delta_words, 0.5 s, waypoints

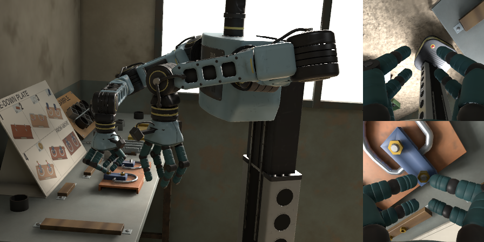R -214 513 1363, 0 100 0, -71 0 -70, 13, tips 19 -14 110, 19 15 110, -19 14 109, -19 -14 109. L -26 375 987, 1 100 -1, -70 1 72, 33, tips 19 25 131, 19 -25 131, -19 -25 131, -19 25 131. Base. Camera 546, 1 24 97, 100 -4 0

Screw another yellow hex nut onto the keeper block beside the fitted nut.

R left 3 near 24 ccw 77 open 1t500500500i500500500m500500500r500500500 L right 0 tipright 1 close 1t500499500i500500500m500499500r500500500 B500500500
